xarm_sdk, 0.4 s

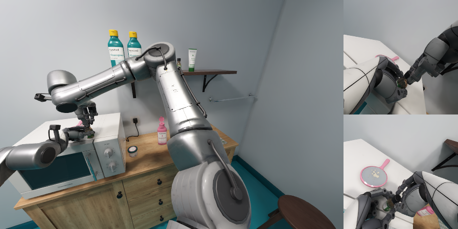R 681 -368 1151, 0 0 -100, 62 -79 0, 13, tips 16 33 134, 27 70 137, 6 55 130, -11 44 65. L 684 -361 1107, -8 -94 -33, -100 9 0, 23, tips 16 -32 133, 26 -70 135, 7 -72 135, -11 -47 60. Camera 96 -86 1424, 39 -83 -41, -91 -43 0
right.set_servo_cartesian([681.2, -368.0, 1151.4, 180.0, -0.2, 38.0])
right.set_gripper_position(109)
right.move_thumb(15.7, 33.0, 134.0)
right.move_index(26.9, 70.3, 136.6)
right.move_middle(5.8, 54.8, 130.5)
right.move_ring(-10.9, 43.7, 64.9)
left.set_servo_cartesian([684.4, -361.3, 1106.8, 179.2, -70.5, -94.2])
left.set_gripper_position(188)
left.move_thumb(15.6, -31.9, 133.4)
left.move_index(26.4, -70.2, 135.0)
left.move_middle(7.0, -71.7, 134.7)
left.move_ring(-11.2, -47.0, 60.2)

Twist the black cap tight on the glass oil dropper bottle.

right.set_servo_cartesian([681.6, -368.2, 1151.3, 180.0, -0.2, 38.0])
right.set_gripper_position(279)
right.move_thumb(14.5, 24.1, 133.9)
right.move_index(25.9, 76.3, 135.6)
right.move_middle(6.8, 72.6, 134.7)
right.move_ring(-10.9, 43.7, 69.9)
left.set_servo_cartesian([684.5, -361.3, 1106.4, 179.5, -70.5, -94.5])
left.set_gripper_position(67)
left.move_thumb(12.6, -56.9, 124.5)
left.move_index(24.3, -56.7, 130.9)
left.move_middle(6.3, -58.2, 129.4)
left.move_ring(-11.2, -47.0, 60.1)
